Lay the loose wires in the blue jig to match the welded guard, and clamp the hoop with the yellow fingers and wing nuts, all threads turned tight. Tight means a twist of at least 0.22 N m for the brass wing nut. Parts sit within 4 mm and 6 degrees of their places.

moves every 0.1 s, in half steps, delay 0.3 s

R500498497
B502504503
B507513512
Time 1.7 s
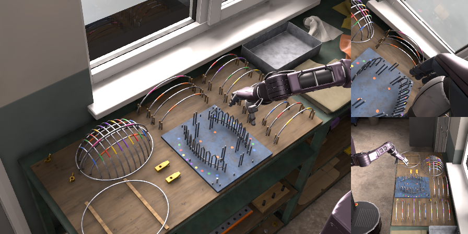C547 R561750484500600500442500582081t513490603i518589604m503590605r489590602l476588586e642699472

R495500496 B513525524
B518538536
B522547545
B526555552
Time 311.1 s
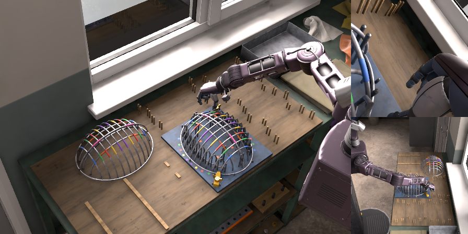C547 R541806549500600499410500544028t518510605i513563605m505537562r492534556l482533550e619730527

Rt495507499
Rt494505499
R501498498501498498500t494506500i500495500
R505484497501488498500t497502501
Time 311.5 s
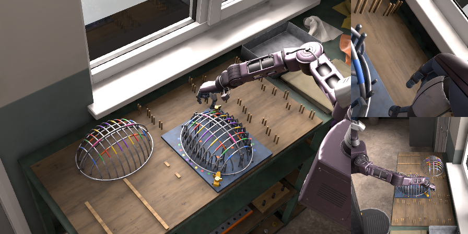C547 R540806550500600499410500544019t518518604i513563605m505537562r492534556l482533550e619730527

R509470495500474500500i500495500
R515472494500458500500i500495500
R518486491500444500500i500495500
R520498491500434500500t501508498i501492498r500500499l500500499
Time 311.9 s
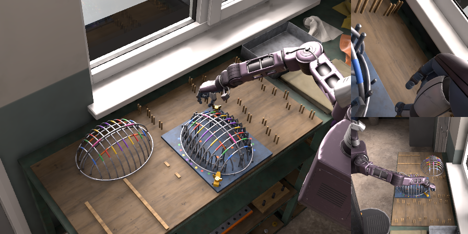C547 R541804550500600500408500540011t513524604i513559605m505537562r492534556l482533550e621729527

R520500491502428501500t500501500i500498500r500499500l501500500
R523498491502428501500
R522498489500430500500i499502501
R520498491500430500500
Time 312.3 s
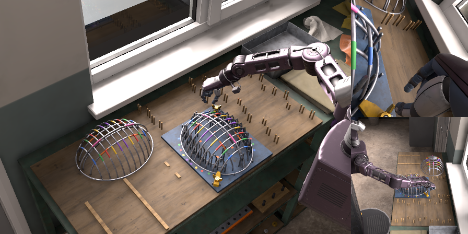C547 R545802549501600500400501502004t513527604i514552604m505537562r492534555l482533550e625735528

R520502491500432500500t500499500r500501500
R516516493500450500500
R509530495500474500500
R505526497501518498500
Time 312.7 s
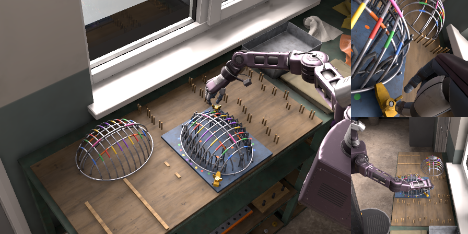C547 R549802548500600500411500455008t513525605i513554605m505537562r492533556l483533550e621741526

R501510498501560498500e559486513
R503500497500584500500e573470519
R503498497502588501500
R500498497502578501500
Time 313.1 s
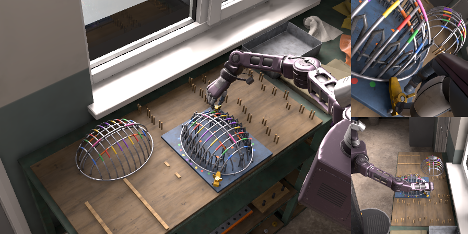C547 R550807547501600500414500450008t513524605i513554605m505537562r492534556l483533550e623742526

R498496499502568501500
R500498497499562502500
R501498496499560502500t503501500i499498499
R500498497499562502500t504501500
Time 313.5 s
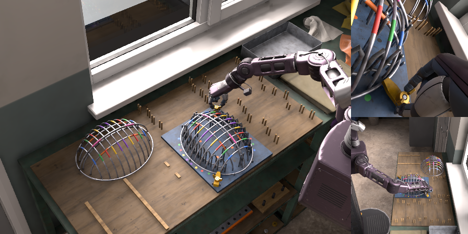C547 R551807547501600501400501503009t511524604i513555606m505537562r492534556l483533550e631734528

R500498500500564500500
R500496500502564501500t507501500
R501496498502562501500t508502500
R501496498502560501500t509502500
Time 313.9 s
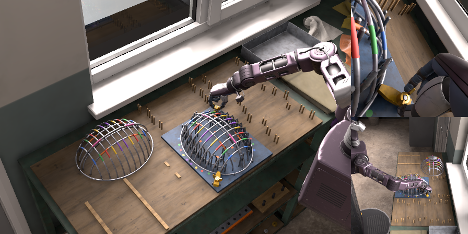C547 R550807547500600499410500543010t508524604i513555605m505537562r492534556l483533550e630732528

R501496498500556500500t510503500i498497499
R503498500500552500500t512503500
R503498500500546500500t513503500
R504496498501542498500t515504500
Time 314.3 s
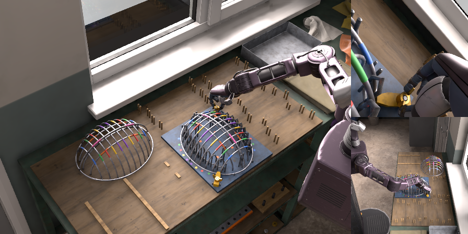C547 R550807547500600500434500575010t507523604i514555605m505537562r492534556l483533550e628735528

R504496498501528498500t516504500i497498500
R504498498t517504500
Rt519503500
Rt520504499
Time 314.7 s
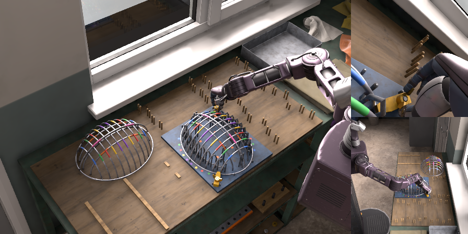C547 R550807547500600500458500591008t506524604i514554605m505537562r492534556l483533550e623737527

Rt521504499
R504498498500500500500t521501499i496502499
R504498498500476500500t522500498
R504498498500452500500t522500498i495503499e529486506
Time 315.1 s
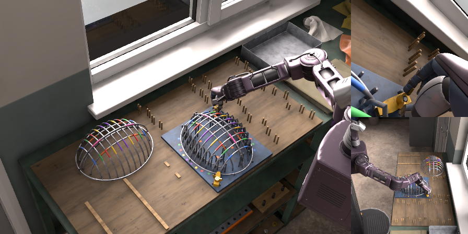C547 R550807547500600500460500592009t507524604i514554606m505537562r492534556l483533550e623737527

R504494498501440498500t522501498i495503499
R503490497500442500500t520501498i495504499
R501482496500456500500
R498472496500472500500t515500499i496503500
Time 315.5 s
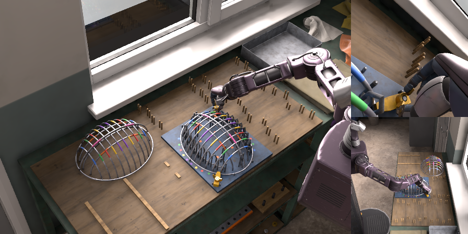C547 R550807547500600500441500581011t512523604i513555605m505537562r492534556l483533550e628735528

R495456493500486500500t503502500i498499500
R498440496t490511499i502489498m500500499r500500498l500500499
R500412497t488519495i504479493m500500497l500500498
R507388498t489498501i500499500m500500501r499500500l499500500e528450500
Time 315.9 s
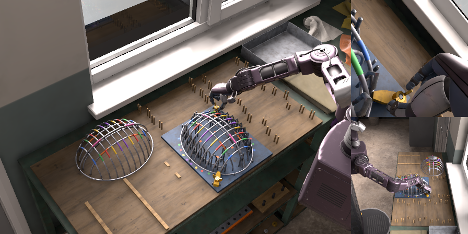C547 R551803547500600500421500561014t529521603i512560605m505537562r492534556l483533550e631732528

R529378496t494491502i499509502r500500501l500500501e548446498
R556384489t496488503i498512504m500500502r500500501
R580398488
R588412487
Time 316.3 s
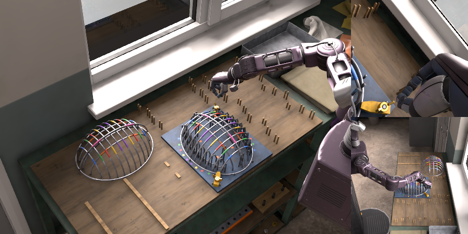C547 R551785547500600500420500561000t515530603i514549603m505536562r492534555l482533549e637723529

R574434489
R553452492
R525476495
R508490496
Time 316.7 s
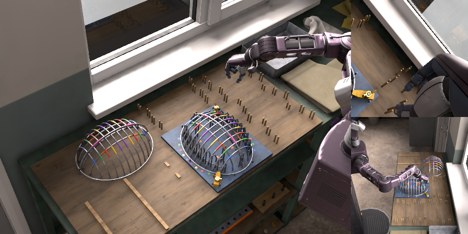C547 R567765545500600500421499561013t513521604i513558606m505537563r492534555l482533550e655719526

hold
hold
hold
hold
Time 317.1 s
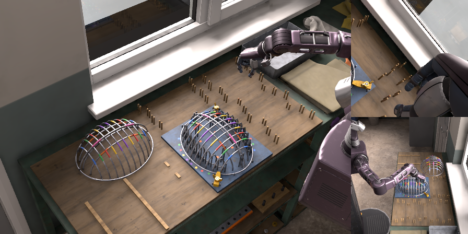C547 R572761545500600500420500561013t513521604i513558606m505537563r492534555l482533550e658719525

R498502499
hold
hold
hold
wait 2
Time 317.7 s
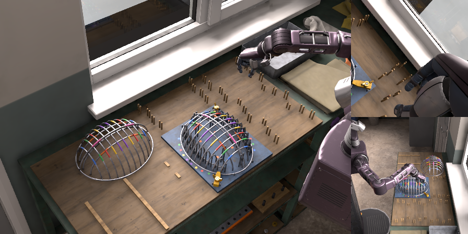C547 R572761545500600500420500561013t513521604i513558606m505537563r492534555l482533550e658719525

hold
hold
hold
hold
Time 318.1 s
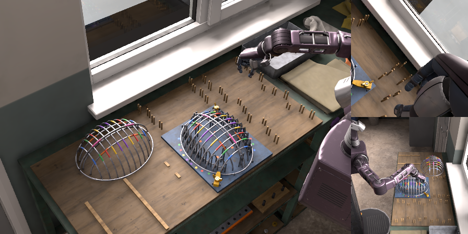C547 R572761545500600500420500561013t513521604i513558606m505537563r492534555l482533550e658719525

hold
hold
hold
hold
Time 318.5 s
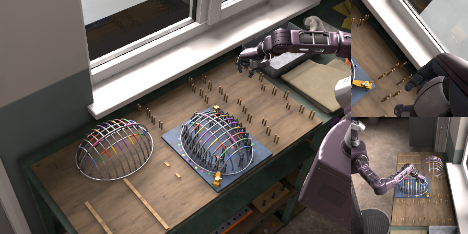C547 R572761545500600500420500561013t513521604i513558606m505537563r492534555l482533550e658719525

done
